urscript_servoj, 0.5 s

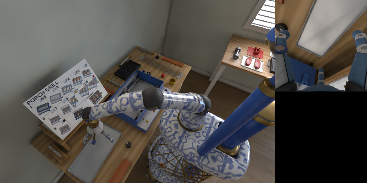R joints -53 55 -22 73 20 57 20, 497 366 123, -1 -2 -100, 99 15 -1, 142, tips 0 -92 141, 80 46 141, -80 46 141. Torso joints 580. Base. Camera 114 576 1020, 32 -55 -77, -85 -53 3
servoj([-0.9179, 0.9570, -0.3775, 1.2720, 0.3559, 0.9946, 0.3418])
rq_move(0)
set_thumb([0.000, -0.092, 0.141])
set_index([0.080, 0.046, 0.141])
set_middle([-0.080, 0.046, 0.141])
set_torso([0.580])
set_base([0.000, 0.000, 0.0000])

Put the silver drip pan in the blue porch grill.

servoj([-0.9107, 1.2014, -0.3642, 0.9372, 0.3797, 1.0640, 0.5007])
